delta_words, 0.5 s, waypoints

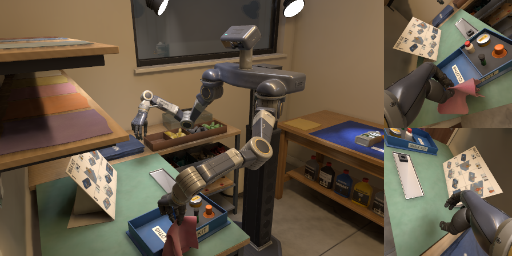R -305 593 1461, 0 100 0, -33 0 -94, 40, tips 15 19 125, 24 74 126, 6 75 126, -10 40 66, -22 39 60. L -71 619 757, 0 100 -1, 60 -1 -80, 0, tips 15 -31 124, 22 -47 125, 5 -46 125, -10 -43 56, -22 -42 51. Base. Camera 1576, -1 35 94, 100 3 0

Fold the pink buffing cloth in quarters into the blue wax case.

R right 0 open 1t500500500i500500500m500500500r500500500l500500500 L left 16 down 24 away 21 close 1t501484495i499506498m500505497r500500500l500500500
